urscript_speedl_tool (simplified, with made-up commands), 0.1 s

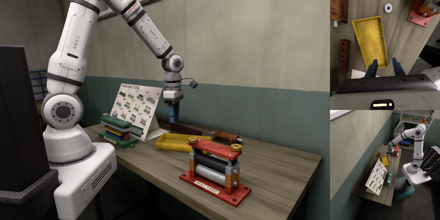R 27 250 822, -1 100 0, -40 0 -92, 42. Base. Camera 402, -1 25 97, 100 5 0

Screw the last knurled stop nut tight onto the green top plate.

speedl(in_tool([0.209, 0.040, 0.097, 0.03, 0.02, -0.19]), a=5)
rq_move(157)
set_base([0.000, 0.000, 0.00])
